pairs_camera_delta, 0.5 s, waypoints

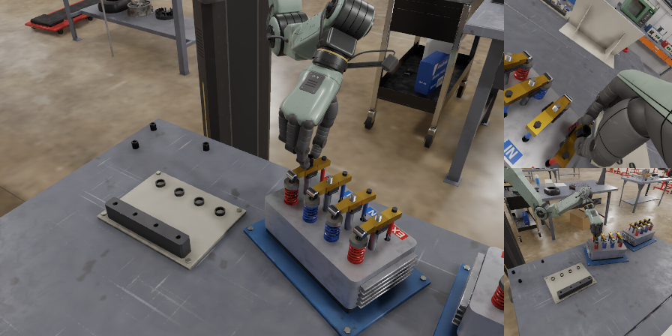R 109 -23 857, 0 81 58, -66 44 -61, 10, tips 19 35 148, 23 75 150, 8 54 85, -14 50 75. Base. Camera 703, -1 -79 -61

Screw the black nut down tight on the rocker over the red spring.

position x=+0 y=+0 z=+0 grip=-10 thumb thumb_x=-8 thumb_y=+15 thumb_z=-1 index index_x=+8 index_y=-15 index_z=-2 middle middle_x=+0 middle_y=+0 middle_z=+0 ring ring_x=+0 ring_y=+0 ring_z=-1 | base forward=+0 left=+0 turn_left=+0.0
